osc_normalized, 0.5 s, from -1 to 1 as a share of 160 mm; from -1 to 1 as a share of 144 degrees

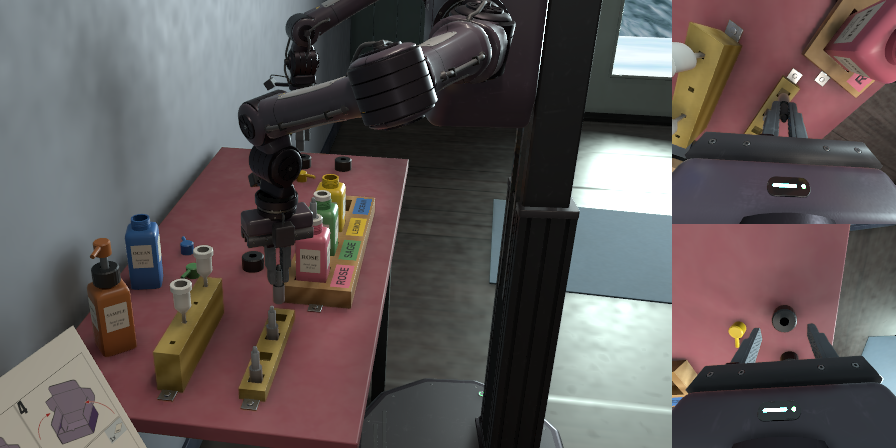R 409 -439 71, 0 0 -100, -10 -99 0, 66. L 381 294 102, 1 -1 -100, -91 -41 0, 11. Base. Camera 227 1405 762, 5 -89 -45, -100 -6 1

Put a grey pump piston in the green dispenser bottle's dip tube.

[0.001, 0.000, 0.000, 0.000, 0.000, 0.000, -0.20, 0.075, -0.513, 0.516, 0.000, 0.000, 0.000, 0.88, 0.000, 0.000, 0.000]
